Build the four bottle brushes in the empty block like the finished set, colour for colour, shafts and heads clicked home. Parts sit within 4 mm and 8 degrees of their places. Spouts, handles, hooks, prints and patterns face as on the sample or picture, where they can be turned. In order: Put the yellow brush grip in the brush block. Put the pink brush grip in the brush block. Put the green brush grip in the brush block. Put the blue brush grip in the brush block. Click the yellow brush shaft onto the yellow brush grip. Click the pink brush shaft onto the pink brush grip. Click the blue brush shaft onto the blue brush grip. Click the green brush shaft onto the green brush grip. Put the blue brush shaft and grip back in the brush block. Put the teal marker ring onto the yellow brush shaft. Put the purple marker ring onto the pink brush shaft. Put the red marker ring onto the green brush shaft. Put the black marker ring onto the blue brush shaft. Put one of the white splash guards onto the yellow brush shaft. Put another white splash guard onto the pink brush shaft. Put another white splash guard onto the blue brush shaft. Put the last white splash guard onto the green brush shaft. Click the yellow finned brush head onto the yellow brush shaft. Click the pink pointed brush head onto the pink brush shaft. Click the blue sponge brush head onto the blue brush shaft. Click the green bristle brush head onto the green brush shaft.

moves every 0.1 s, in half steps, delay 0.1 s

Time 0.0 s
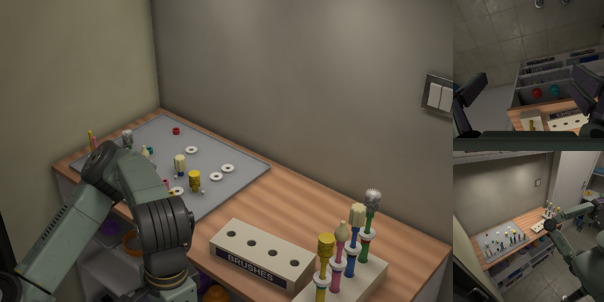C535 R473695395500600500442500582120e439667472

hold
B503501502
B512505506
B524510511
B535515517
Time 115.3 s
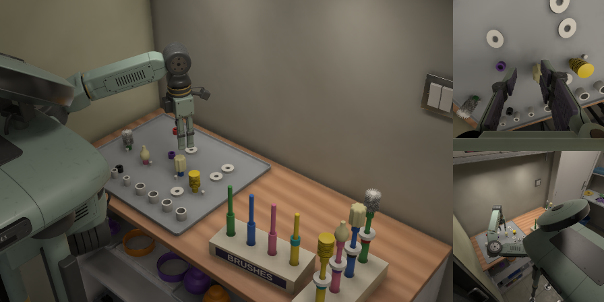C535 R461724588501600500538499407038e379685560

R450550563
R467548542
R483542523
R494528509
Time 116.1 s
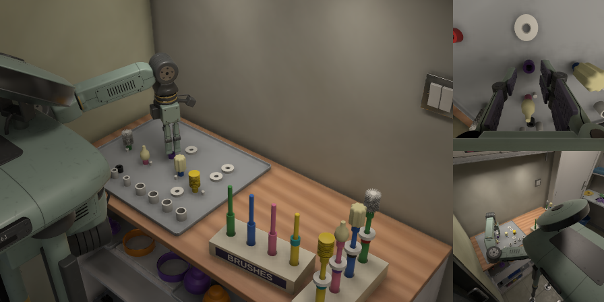C535 R451737600500600500538500407038e372693559

R502530500
R502538500
R500534500
R498522500
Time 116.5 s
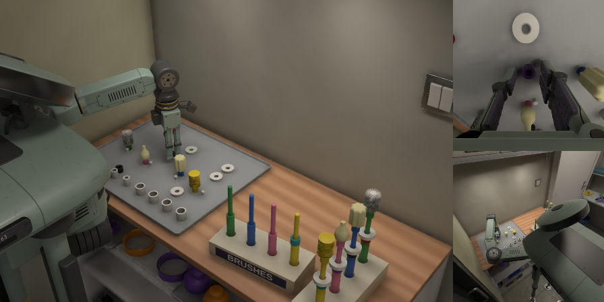C535 R451742600500600500538500407038e372695559

hold
hold
hold
hold
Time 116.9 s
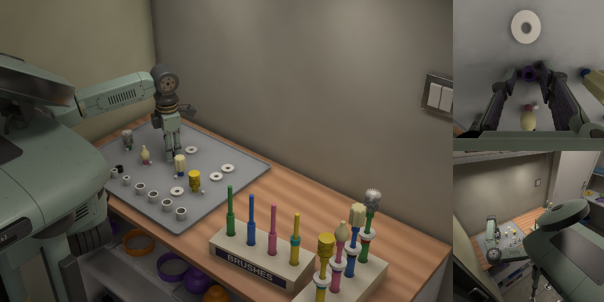C535 R451745600500600500538500407038e371697559

R500500500500502500480
hold
R500500500500500500500
hold
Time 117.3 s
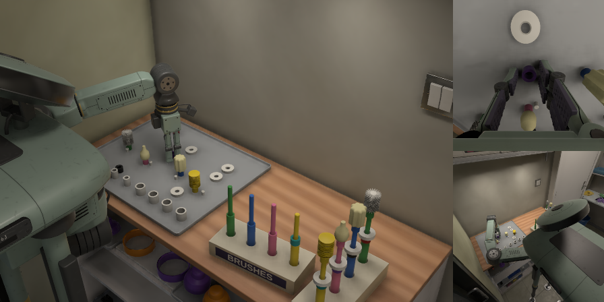C535 R451744600500600500537500407030e371697559

hold
hold
R500498500
R500486500500500500495
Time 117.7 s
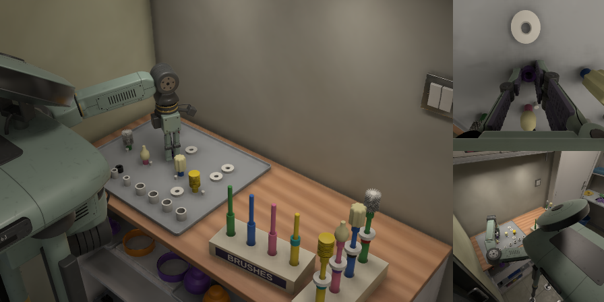C535 R451744600500600500537500407021e371697559

R502470498
R505446495
R506426489
R516410475500502500500
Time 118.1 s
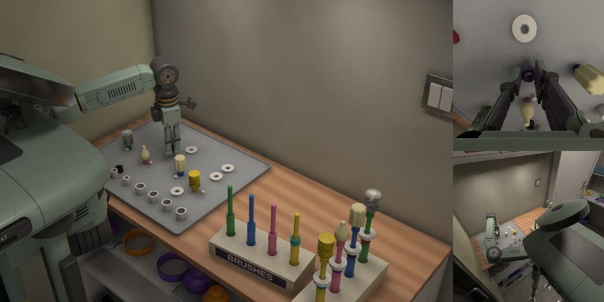C535 R452736599500600500537500407021e372694559

R527406461
R540416443500504502500
R549430433500506502500
R557444424500506500500
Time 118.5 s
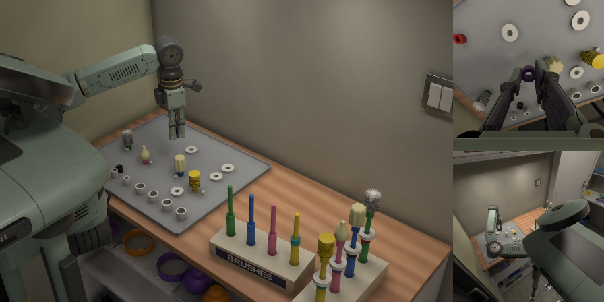C535 R459717588500600501535501406021e378681558

R564454417498508500500
R567466416498510500500
R569474416498510500500
R569478416500510500500
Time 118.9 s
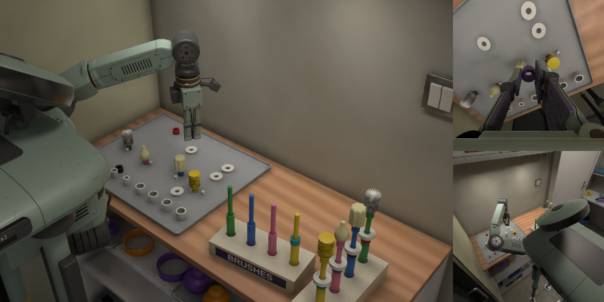C535 R471709572500600500529501404021e385676558

R569482414500512500500
R569482414498514500500
R569482414498514500500
R569480412498512498500e573482503
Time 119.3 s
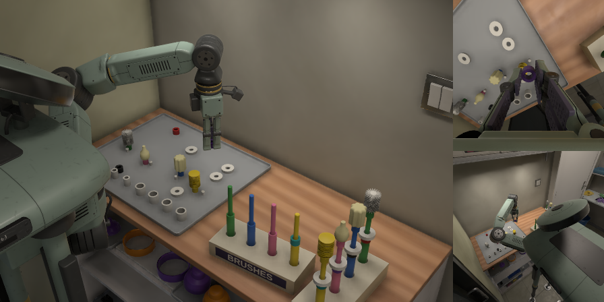C535 R485705554499600500521500402021e397670559

R570480410500512498500e585502512
R565482411500512500500e587502506
R564482409498514500500
R563480405498514500500e588492490
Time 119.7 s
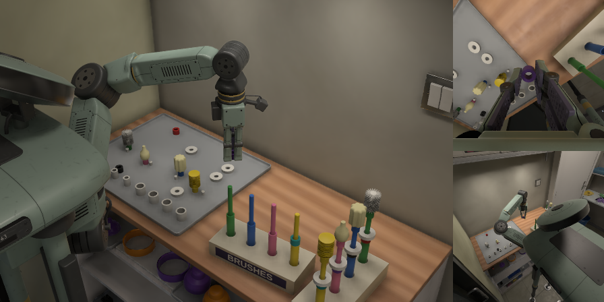C535 R499701535499600500512500401021e414668559

R558480406500512498500e592502491
R555484405500510498500e588494480
R551484402500510500500e589496474
R546484399498510500500e592502472
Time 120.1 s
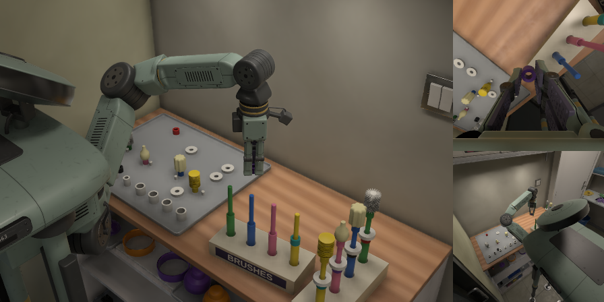C535 R510697515500600501504501400021e433666556

R542484398498508500500e583496464
R534488407500506500500e566486459
R525492417500506498500e558496465
R516500442e547510481
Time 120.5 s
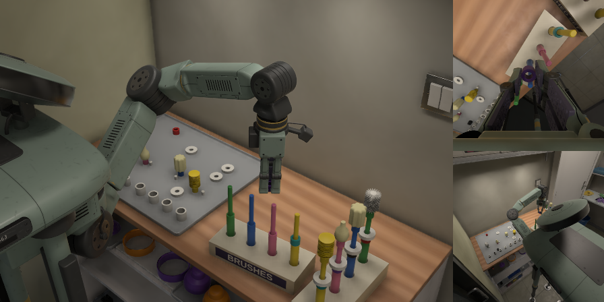C535 R518694495499600501498501400021e450664548

R510508463e537518491
R505508485
hold
hold
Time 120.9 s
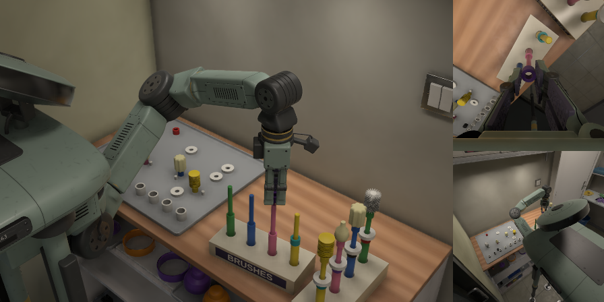C535 R520695488500600500497500400021e458667545

hold
R498508500
R496518499
R496524501
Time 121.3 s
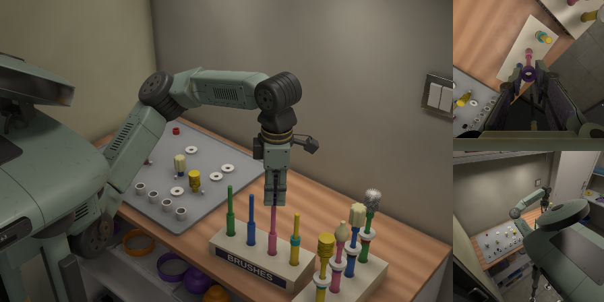C535 R520696488500600500497500400021e457667545

R498524502
R500530500
R500538500
R500554500
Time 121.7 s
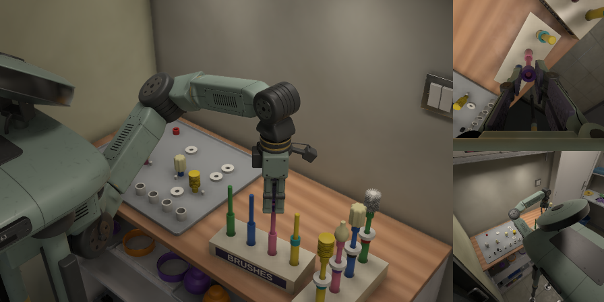C535 R519702488500600500497500400021e457669547

R500564500
R500564500
R500558500
R500542500
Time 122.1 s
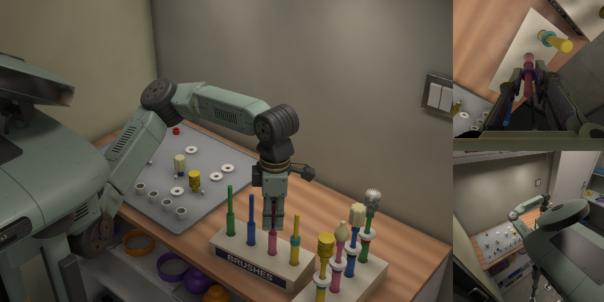C535 R519715488500600500497500400021e457674550

R500528500
R500514500
hold
hold
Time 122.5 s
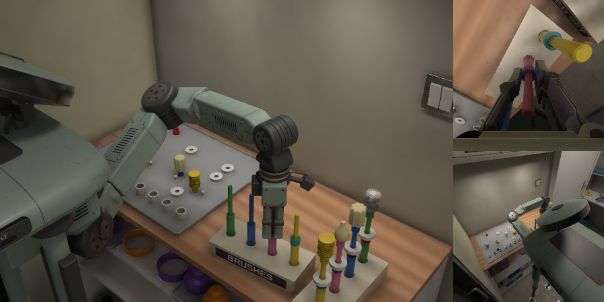C535 R519719488500600500497500400021e457677551

R500502500500500502516
hold
hold
R500500500
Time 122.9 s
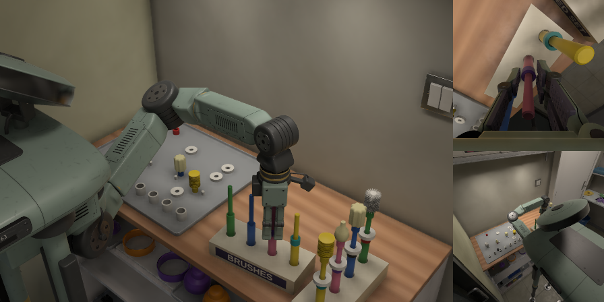C535 R519720488500600500497500400030e457677551

hold
hold
R500492500
R500478500
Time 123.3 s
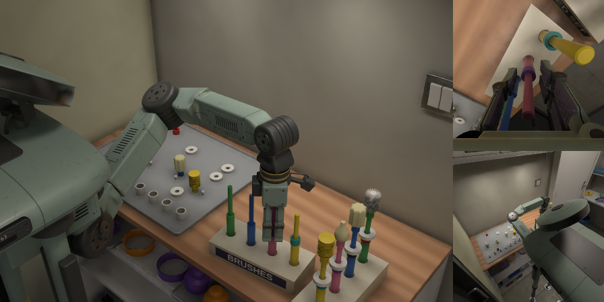C535 R519720488500600500497500400037e457677551

R500456500
R500432500
R499412504
R498404512e495468483
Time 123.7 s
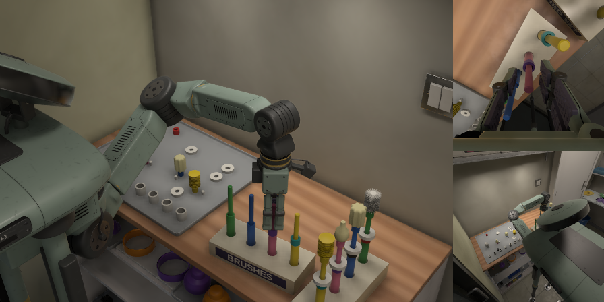C535 R519709488500600500497500400037e457673549

R495414532
R491438555500502500500
R483466580
R476496597
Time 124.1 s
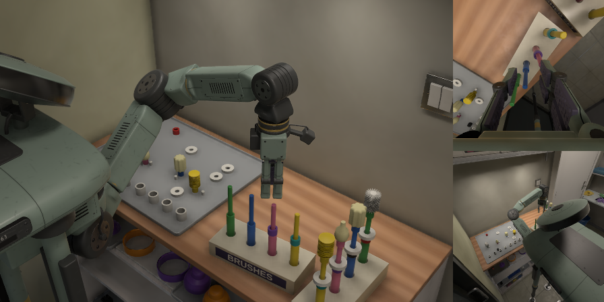C535 R517693499500600500496500400037e452668549

R470518606500502500500
R468528606
R464532603502502500500e429526538
R460534604502502500500e418516532
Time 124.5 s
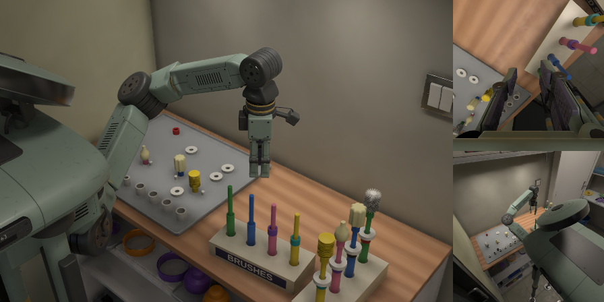C535 R512696518500600499495499400037e443673557

R456534603502504500500e417516528
R454534601e414508519
R455534599500504500500e419514516
R451534598e426518513
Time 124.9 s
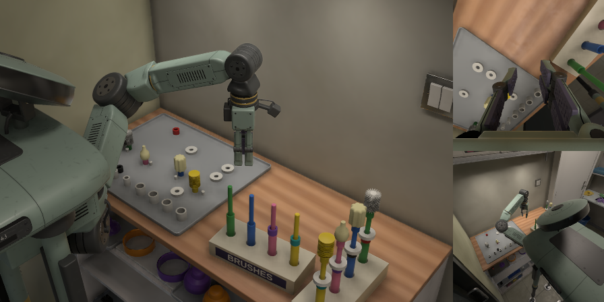C535 R503704539500600500493500400037e425677563

R449534598500504502500e423508504
R447534597e428506501
R447532597502504500500
R445534597e439516500
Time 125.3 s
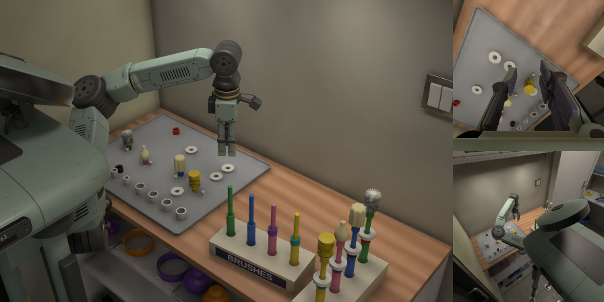C535 R493711560500600499490499401037e410679565

R446534593500504500500e440504492
R444532593
R442532594502504500500
R444536594
